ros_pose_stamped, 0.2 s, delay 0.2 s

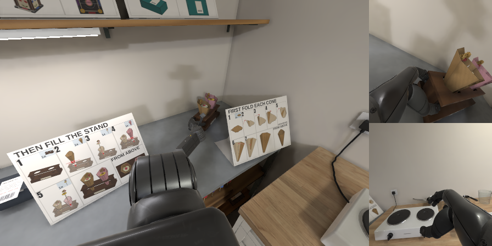R 380 -338 373, 35 74 -58, 91 -10 41, 63, tips 15 8 125, 24 85 125, 6 85 125, -10 41 66, -22 39 60. L 308 816 51, 72 57 -41, 62 -78 0, 54, tips 14 -8 124, 24 -76 125, 7 -78 125, -10 -43 56, -22 -42 51. Base. Head 75 36. Camera 13 84 615, 20 78 -59, 97 -25 0
right_pose: {position: {x: 0.3799, y: -0.3381, z: 0.3729}, orientation: {x: -0.599, y: -0.655, z: -0.439, w: 0.137}}
right_gripper: {position: 0.0625}
right_thumb: {thumb_x: 0.0153, thumb_y: 0.0077, thumb_z: 0.1247}
right_index: {index_x: 0.0236, index_y: 0.0852, index_z: 0.1253}
right_middle: {middle_x: 0.0063, middle_y: 0.0852, middle_z: 0.1253}
right_ring: {ring_x: -0.0099, ring_y: 0.0406, ring_z: 0.0660}
right_little: {little_x: -0.0217, little_y: 0.0388, little_z: 0.0596}
left_pose: {position: {x: 0.3081, y: 0.8159, z: 0.0508}, orientation: {x: -0.792, y: -0.275, z: -0.515, w: 0.180}}
left_gripper: {position: 0.0537}
left_thumb: {thumb_x: 0.0137, thumb_y: -0.0081, thumb_z: 0.1243}
left_index: {index_x: 0.0236, index_y: -0.0755, index_z: 0.1250}
left_middle: {middle_x: 0.0065, middle_y: -0.0782, middle_z: 0.1246}
left_ring: {ring_x: -0.0103, ring_y: -0.0428, ring_z: 0.0555}
left_little: {little_x: -0.0223, little_y: -0.0422, little_z: 0.0510}
base: {forward: 0.0000, left: 0.0000, turn_left: 0.000}
head: {pan: 1.316, tilt: 0.634}

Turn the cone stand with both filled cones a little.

right_pose: {position: {x: 0.3798, y: -0.3379, z: 0.3729}, orientation: {x: -0.599, y: -0.655, z: -0.439, w: 0.137}}
right_gripper: {position: 0.0624}
right_thumb: {thumb_x: 0.0156, thumb_y: 0.0074, thumb_z: 0.1247}
right_index: {index_x: 0.0236, index_y: 0.0854, index_z: 0.1250}
right_middle: {middle_x: 0.0064, middle_y: 0.0855, middle_z: 0.1253}
right_ring: {ring_x: -0.0100, ring_y: 0.0407, ring_z: 0.0660}
right_little: {little_x: -0.0213, little_y: 0.0391, little_z: 0.0592}
left_pose: {position: {x: 0.3152, y: 0.8333, z: 0.0506}, orientation: {x: -0.803, y: -0.243, z: -0.519, w: 0.161}}
left_gripper: {position: 0.0312}
left_thumb: {thumb_x: 0.0176, thumb_y: -0.0252, thumb_z: 0.1233}
left_index: {index_x: 0.0226, index_y: -0.0713, index_z: 0.1250}
left_middle: {middle_x: 0.0066, middle_y: -0.0715, middle_z: 0.1234}
left_ring: {ring_x: -0.0104, ring_y: -0.0430, ring_z: 0.0552}
left_little: {little_x: -0.0219, little_y: -0.0423, little_z: 0.0512}
base: {forward: 0.0001, left: 0.0002, turn_left: 0.000}
